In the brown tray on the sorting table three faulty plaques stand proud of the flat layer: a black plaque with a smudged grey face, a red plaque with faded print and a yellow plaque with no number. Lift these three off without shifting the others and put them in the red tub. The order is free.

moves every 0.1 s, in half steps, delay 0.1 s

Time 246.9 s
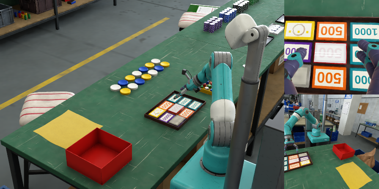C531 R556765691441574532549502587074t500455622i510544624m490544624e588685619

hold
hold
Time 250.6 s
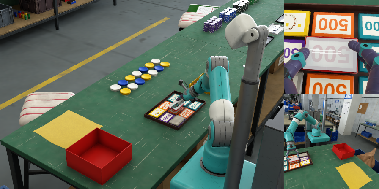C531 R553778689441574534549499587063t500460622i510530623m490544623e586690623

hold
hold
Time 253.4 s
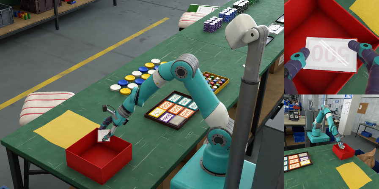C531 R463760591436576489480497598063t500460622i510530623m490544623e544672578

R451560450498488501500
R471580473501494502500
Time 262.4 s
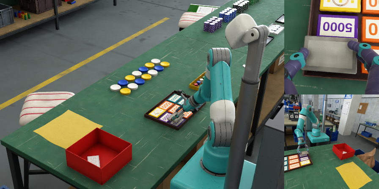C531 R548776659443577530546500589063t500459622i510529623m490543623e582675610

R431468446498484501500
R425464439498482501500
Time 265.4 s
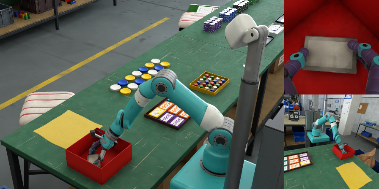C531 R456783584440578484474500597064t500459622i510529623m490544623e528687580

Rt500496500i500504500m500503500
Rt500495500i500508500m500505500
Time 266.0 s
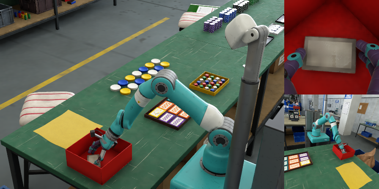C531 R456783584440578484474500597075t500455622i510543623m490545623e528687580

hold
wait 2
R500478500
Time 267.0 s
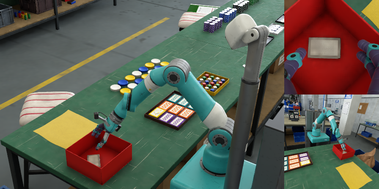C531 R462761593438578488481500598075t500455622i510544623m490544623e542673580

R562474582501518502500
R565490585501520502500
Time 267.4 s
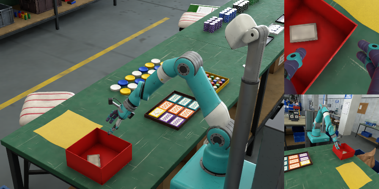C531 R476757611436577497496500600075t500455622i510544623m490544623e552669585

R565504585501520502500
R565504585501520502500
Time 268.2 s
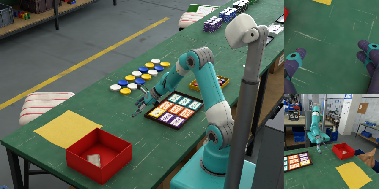C531 R505761649436575516525501597075t500455622i510544623m490544623e563671600

R563524583502520501500
R565526583502520501500
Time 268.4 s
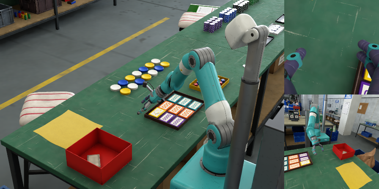C531 R512764658437575521532500595075t500455622i510544623m490544623e566674605

R562526582500520500500
R560524580500520500500
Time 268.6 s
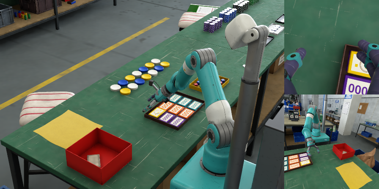C531 R519767667438575525538501592075t500455622i510544623m490544623e569677610

R555522573501518502500
R542518556502514501500
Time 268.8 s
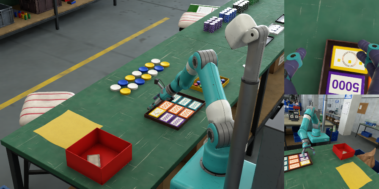C531 R525769675440574529544501590075t500455622i510544623m490544623e571681614

R528512537502510499500
R512506519
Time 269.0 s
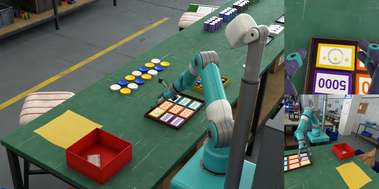C531 R529771680441574531548501588075t500455622i510544623m490544623e573683616

hold
R500500500
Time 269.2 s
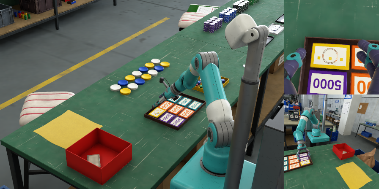C531 R529771681441574532548501588075t500455622i510544623m490544623e573683616

hold
R500502500
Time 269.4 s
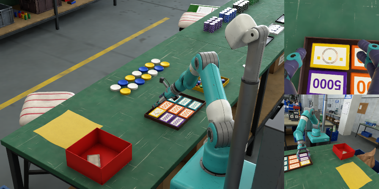C531 R529771681441574532548501588075t500455622i510544623m490544623e573683616

R500514500500502500500
R500528500
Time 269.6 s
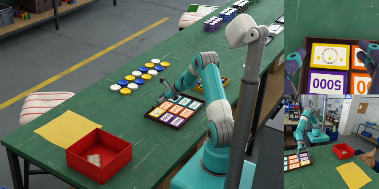C531 R529772681441574532549501587075t500455622i510544623m490544623e573684617

R498536499
R498534501
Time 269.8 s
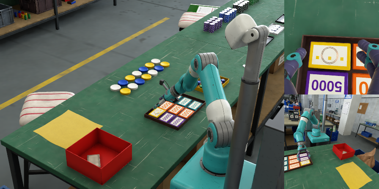C531 R529776681441574532549501587075t500455622i510544623m490544623e572686618

R500528500
R502522499
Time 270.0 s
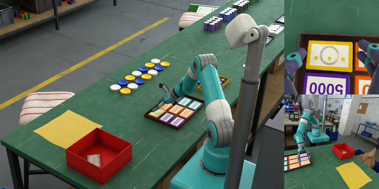C531 R529779681441574532549501587075t500455622i510544623m490544623e572688620

R500518500
R500514500
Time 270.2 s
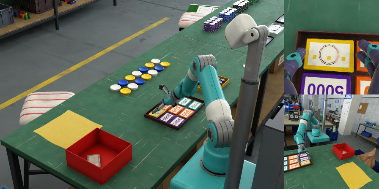C531 R529781681441574532549501587075t500455622i510544623m490544623e572689621

R499508496
R496504495
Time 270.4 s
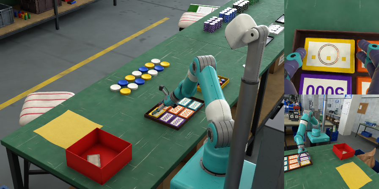C531 R529782680441574532549501587075t500455622i510544623m490544623e571690621

R494500493
R496502493
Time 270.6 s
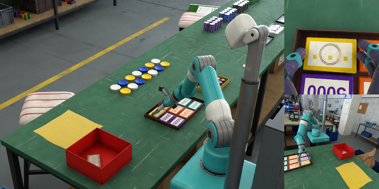C531 R528783680441574533549501587075t500455622i510544623m490544623e571689621

R496506495
R497510497502500499500
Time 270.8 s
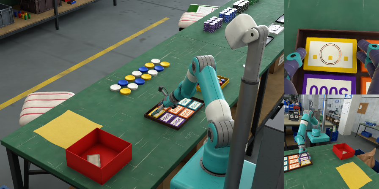C531 R528783679441574533549500587075t500455622i510544623m490544623e571689621

hold
hold
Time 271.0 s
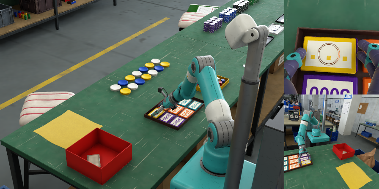C531 R528784679442574533549500587075t500455622i510544623m490544623e570690621

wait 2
Rt500505500i500495500m500494500
hold
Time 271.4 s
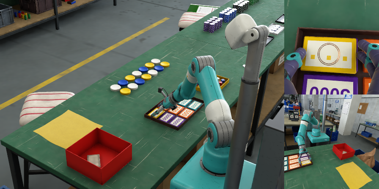C531 R528784679442574533549500587074t500455622i510543623m490544623e570690621

Ri500495500m500499500
Rt500499500i500499500m500498500
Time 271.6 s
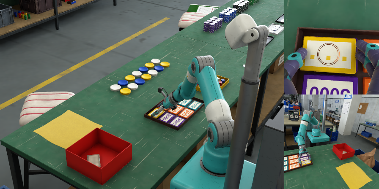C531 R528784679442574533549500587070t500457622i510539623m490543623e570690621

Rt500503500i500498500m500495500
Rt500507500i500495500m500492500
Rt500510500i500493500m500491501
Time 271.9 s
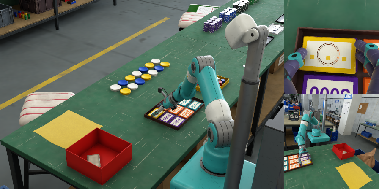C531 R528784679442574533549500587069t500457622i510538623m490542622e570690621

Rm500491501
R500498500t500511500i500494500m500488500
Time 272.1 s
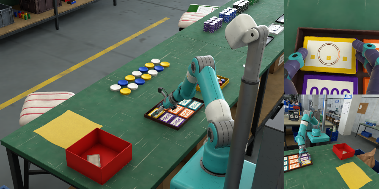C531 R528784679442574533549500587066t500458622i510534623m490543623e570690621

R500494500m500487500
R500490500m500486500
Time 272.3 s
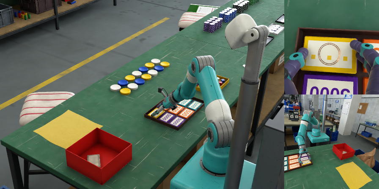C531 R528783679442574533549500587064t500458622i510531623m490543623e570689621

R500484500t500511500
R500478500
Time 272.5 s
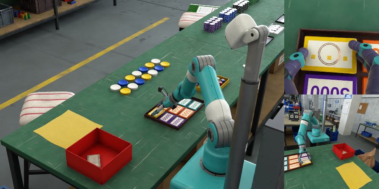C531 R528782679442574533549500587064t500458622i510530623m490543623e571688620

R500474500
R500480500
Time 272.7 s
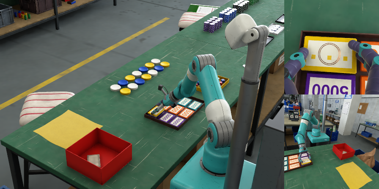C531 R528779679442574533549499587063t500459623i510530623m490543623e571687619

R500490500
hold
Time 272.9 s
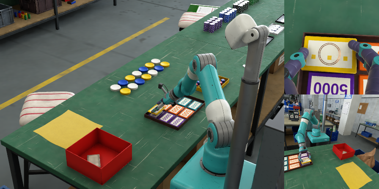C531 R528778679442574533549500587063t500459623i510530623m490543623e571686618

hold
hold
R487492485500496500500
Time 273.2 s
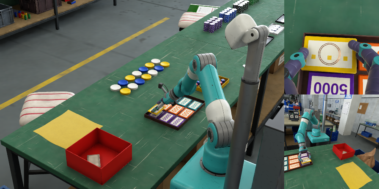C531 R528778679442574533549500587063t500459623i510530623m490543623e571686618

R473484466500492500500
R461474447500488500500
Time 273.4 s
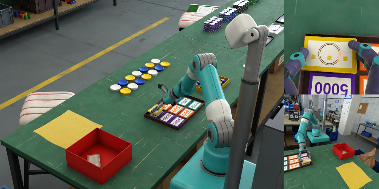C531 R526777677441574532547500588063t500459623i510530623m490543623e570684616

R451468435500484500500
R445464427498482501500
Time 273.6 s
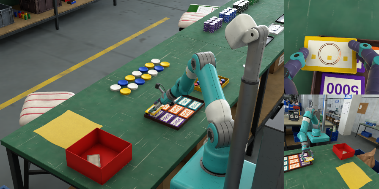C531 R521773670440574529543499590063t500459623i510530623m490543623e568680612

R441464424498482499500
R441464424499482498500
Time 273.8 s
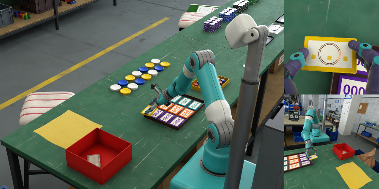C531 R515769662438574525537500593063t500459623i510530623m490543623e565676607

R441464424500480500500
R441468424498480501500
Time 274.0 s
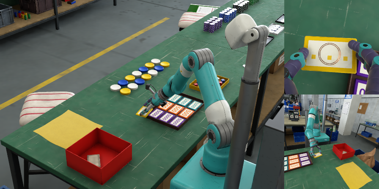C531 R508766654437575521531499595063t500459623i510530623m490543623e563673602

R441472422498480501500
R438476420500480500500
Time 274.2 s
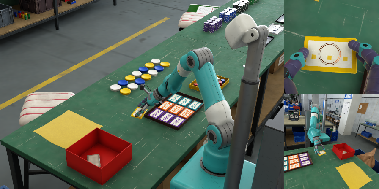C531 R502762645436575516524499597063t500459623i510530623m490543623e561670597

R438478420500480500500
R438484420498480499500
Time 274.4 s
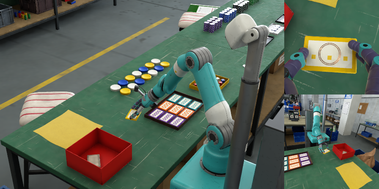C531 R495760636435575512517499599063t500459623i510530623m490543623e559669593

R438488420498480499500
R438492420500480500500
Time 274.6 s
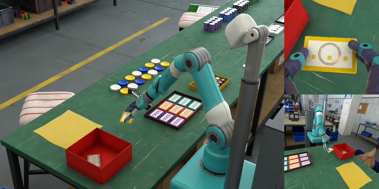C531 R488758627435575506509500600063t500459623i510530623m490543623e557668589

R438496420500480500500
R438498420498480501500
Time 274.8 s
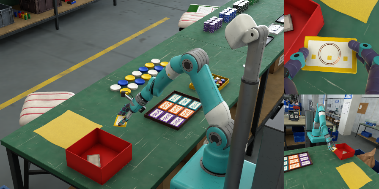C531 R481757618435576502502499600063t500459623i510530623m490543623e553668586

R438500418498480501500
R438502418498480501500
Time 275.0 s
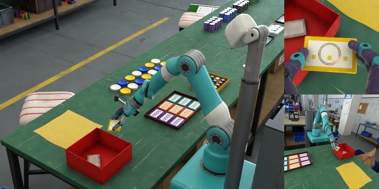C531 R475757609435576497494499600063t500459623i510530623m490543623e550669583

R438504420500480500500
R439514422500480500500
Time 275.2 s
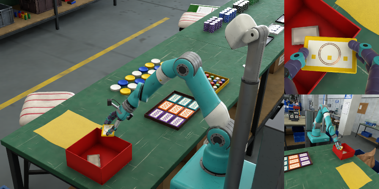C531 R468758600435576492487500599063t500459623i510530623m490543623e546671581

R442528426498482501500
R456552444498486501500
